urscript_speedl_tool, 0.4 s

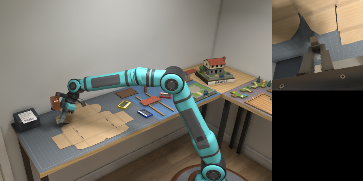R -416 886 1276, -43 86 -26, 53 0 -85, 13. Base. Camera 942, 1 47 88, 100 -3 0

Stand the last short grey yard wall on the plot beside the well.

speedl(in_tool([0.255, 0.017, -0.151, 0.16, 0.00, 0.27]), a=5)
rq_move(239)
set_base([0.000, 0.000, 0.000])
